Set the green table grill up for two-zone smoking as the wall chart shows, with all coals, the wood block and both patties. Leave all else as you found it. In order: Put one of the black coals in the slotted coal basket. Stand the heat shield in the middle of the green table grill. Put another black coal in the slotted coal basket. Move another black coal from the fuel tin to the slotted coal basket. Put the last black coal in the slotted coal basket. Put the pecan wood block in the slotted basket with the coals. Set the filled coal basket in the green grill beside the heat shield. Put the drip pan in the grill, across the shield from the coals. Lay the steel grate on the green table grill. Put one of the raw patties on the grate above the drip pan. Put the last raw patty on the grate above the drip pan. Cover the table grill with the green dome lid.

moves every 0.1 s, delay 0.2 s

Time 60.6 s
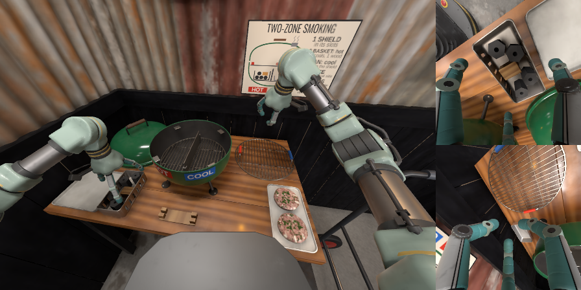C540 R550573387501591542409518463040t500472646i524514646m476514647e586559315 L403616334500600500401500514142t500582647i571459646m429459647e366576277 E500540

L502519499
L501517499t500495500i496502500m504502500
L501515499t500488500i489506500m510506500
L501513499i490506500
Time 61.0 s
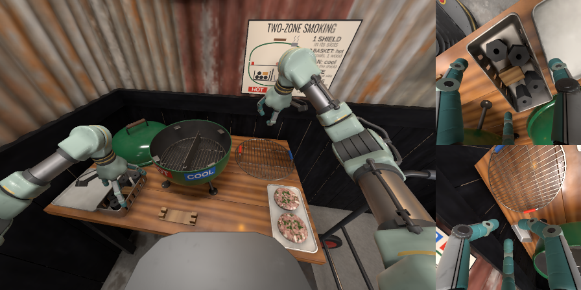C540 R550573387501591542409518463040t500472646i524514646m476514647e586558315 L403624334500600500401500512142t500582647i571459647m429459647e367581275 E500540

L501507499t500491499i491506499m508505499
L501502499t500499500i490506500m508505499
Lt500500501i495503501m504503501
Lt500488504i485510503m515510503
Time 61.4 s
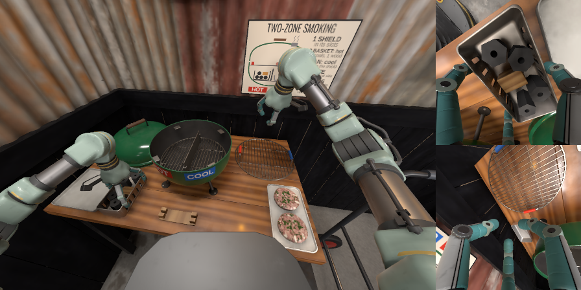C540 R550573387501591542409518463040t500472646i524514646m476514647e586559315 L403628334500600500401500512124t500572646i560465646m440465647e367583275 E500540

Lt500475504i475517501m526517502
Lt500471502i472519499m528519499
Lt500468501i475522496m524522496
Lt500468500i484524496m516523496
